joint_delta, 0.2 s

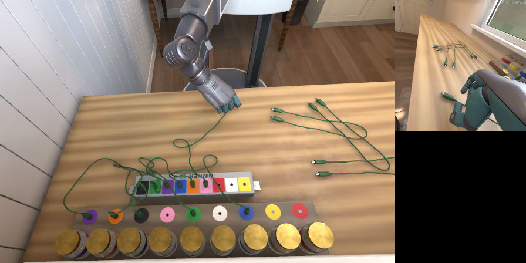R joints 16 78 47 41 -83 -73, 547 -7 35, -24 17 -96, 56 83 0, 7, tips 18 29 104, 18 67 105, 6 36 87, -8 31 78, -18 32 70. Torso joints 609. Base. Camera 1026 -17 582, -55 -11 -83, -12 99 -5

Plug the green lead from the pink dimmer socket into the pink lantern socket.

R489484493503519497501t500499500i500500500m500500500r500500499l500500500 B500500500
